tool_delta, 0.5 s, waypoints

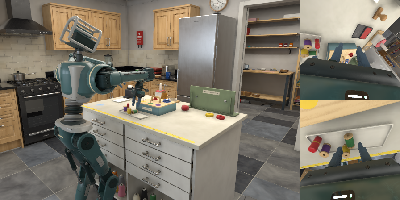R -115 438 1657, -18 96 -21, 75 0 -67, 46. L -245 313 1894, 53 83 19, 45 -46 76, 40. Base. Camera 512, 0 23 97, 100 0 0

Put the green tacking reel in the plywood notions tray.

R493497507500493500500 L499500500 B500500500
